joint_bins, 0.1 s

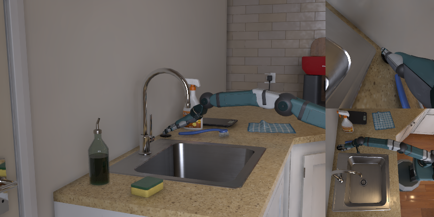R joints 8 64 33 42 0, 860 -98 908, 7 -1 -100, 99 -14 7, 28, tips 55 104 74, 26 141 100, 4 153 102. Torso joints 514. Camera 186 1733 1387, 38 -91 -16, -92 -39 -1

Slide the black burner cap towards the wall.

128 128 129 127 128 75 128 128 128 128 128 128 128 128 128 128
